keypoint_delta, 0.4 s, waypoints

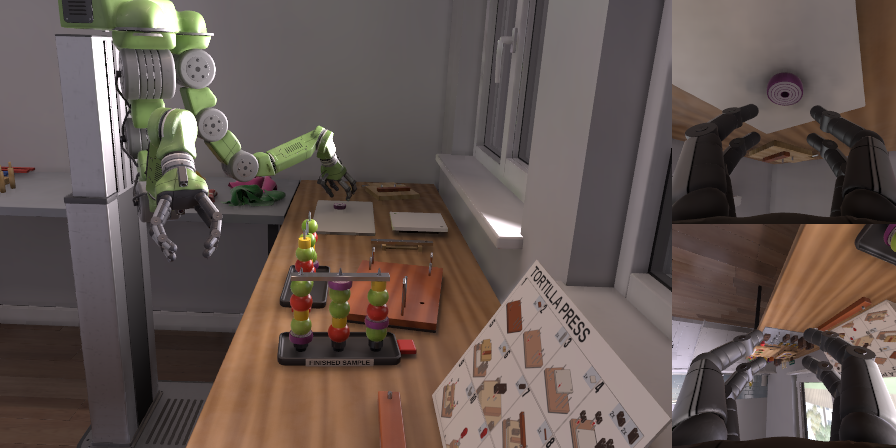R -246 338 945, 25 72 -65, 93 0 36, 44, tips 18 -30 147, 18 30 147, -18 30 146, -18 -30 147. L 34 517 2093, 31 85 42, -80 0 60, 57, tips 19 37 146, 18 -37 146, -18 -37 146, -18 37 146. Base. Camera 585, 1 29 96, 100 -2 0

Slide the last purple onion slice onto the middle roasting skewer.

R500500500496500499505500502t500500500i500500500m500500500r500500500 L502529502497500504504499498t500500500i500499500m500499500r500501500
